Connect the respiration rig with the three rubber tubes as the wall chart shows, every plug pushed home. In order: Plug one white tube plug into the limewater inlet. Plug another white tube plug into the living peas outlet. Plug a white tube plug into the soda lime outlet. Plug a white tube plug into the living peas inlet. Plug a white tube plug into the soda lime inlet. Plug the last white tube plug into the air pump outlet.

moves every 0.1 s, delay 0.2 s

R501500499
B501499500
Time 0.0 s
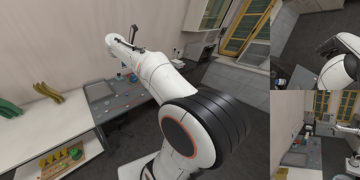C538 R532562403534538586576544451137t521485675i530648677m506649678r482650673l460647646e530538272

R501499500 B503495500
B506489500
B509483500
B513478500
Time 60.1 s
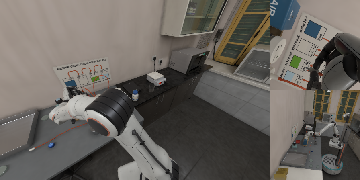C538 R399622396537522590408497539000t525551654i526578656m509564589r486561579l469559572e489552288

R501499499t502512495i502490495m500501498r499501498
Rt502510495i502491495m500501499
Rr500500499
Rm500500501r500500501l501499501
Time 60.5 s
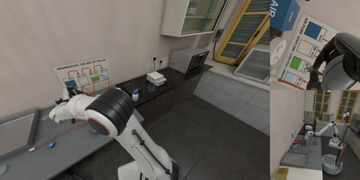C538 R398622396536523590407497538000t525551655i526578657m509565587r485562578l468560571e489551288

R502499499
hold
R502499499
hold
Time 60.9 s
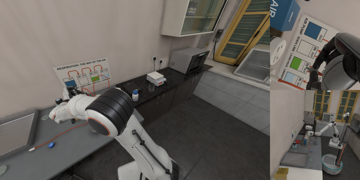C538 R398622396536523590407497538000t526551654i526578657m509565588r485561579l468560572e489551288

hold
hold
hold
hold
hold
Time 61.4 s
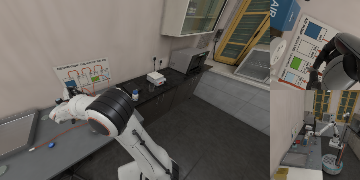C538 R399622396536523590407497538000t526551654i526578657m509565588r485562579l468560572e489551288

hold
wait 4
R502508503498500499500
R503518507496499498500
R503526510494498497500
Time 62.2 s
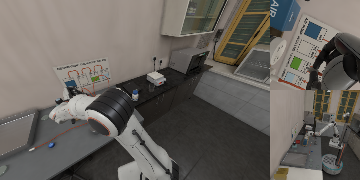C538 R399623396536523590407497537000t526551654i526578657m509565588r485562579l468560572e489552289

R503526509494498497500t501511495i502490495m500499501
R503525507496499498500t501514493i502488493
R502521504498499499500t501516492i502486492
R501515501t501515493
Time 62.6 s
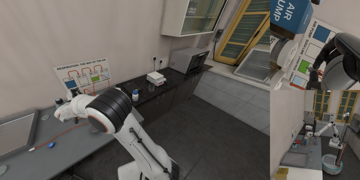C538 R399634400536529589407505536000t526551654i527578657m509564589r485562579l468560572e486554292

R502510500
R502504500t501511495i502489495m500501499r500500499
Rt502510495i502491495
hold
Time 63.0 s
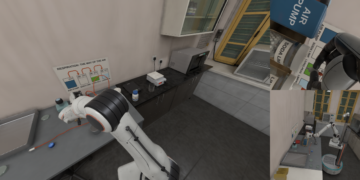C538 R400641401535529589407505535000t525551654i526578657m509564589r485562579l468560572e484556293

Rt501510495
hold
hold
hold
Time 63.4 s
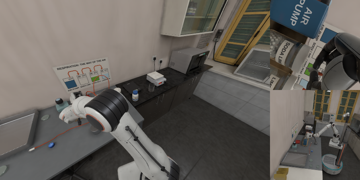C538 R400641401535529589407505535000t525551654i526578657m509565588r486561579l468560572e484556294

R501501500498501502500
R502504500497501504500
R502504500
R502503500499500501500
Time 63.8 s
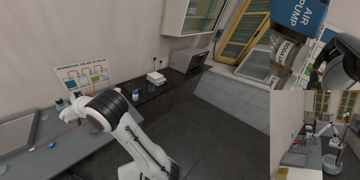C538 R400642401535532588407504536000t525551654i526578657m509565588r486561579l468560572e484556294

R501503500m500499501
R501503500
R501504499
R502504499t502512494i502489494
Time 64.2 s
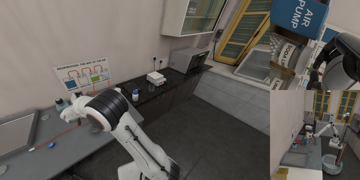C538 R400644401535534588407503536000t525551654i526578657m509564588r486561579l468560572e484556294

Rt503515493i503487493
Rt503517492i503485492
Rt504518491i503483490
Rt503520489i502480488
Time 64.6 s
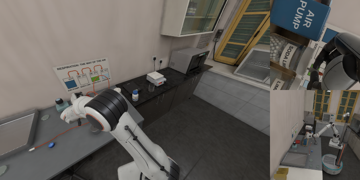C538 R399644401535533588407503536000t524552654i527578657m509564589r486561579l468560572e484557294

Rt504521488i503480487
Ri504480488
hold
R502503500499500500500
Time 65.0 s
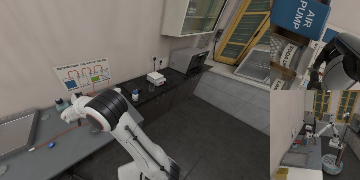C538 R400645401535534588407503536000t525552655i526578657m509564589r486561579l468560572e484557294

R502504500499500501500
R502505500
hold
R502505499499500500500
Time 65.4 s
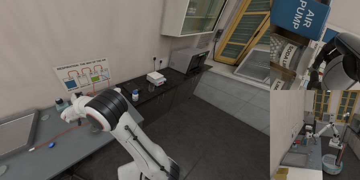C538 R399645401534534587407502536000t524552655i527578657m509564589r486561579l468560572e484557295

hold
hold
R503507500
R503509500
